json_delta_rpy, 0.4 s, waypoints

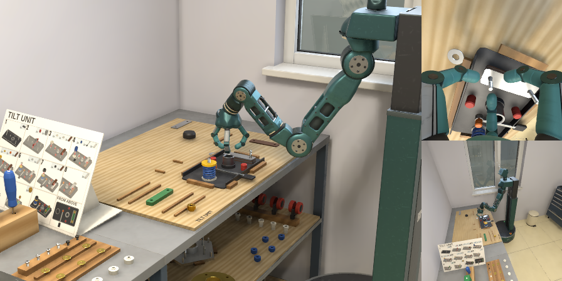R 486 139 824, -3 -1 -100, -99 13 3, 44, tips 0 -30 137, 26 15 136, -26 15 136. Base. Camera -613 2077 1629, 49 -81 -33, -85 -52 0

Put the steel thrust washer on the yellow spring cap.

{"arm": {"position": {"x": 0.2, "y": 0.3, "z": 43.4}, "rotation": {"roll": 0.0, "pitch": 0.1, "yaw": 0.0}, "thumb": {"thumb_x": 0.0, "thumb_y": -0.1, "thumb_z": 0.1}, "index": {"index_x": 0.3, "index_y": 0.0, "index_z": 0.3}, "middle": {"middle_x": -0.1, "middle_y": -0.1, "middle_z": -0.1}}}
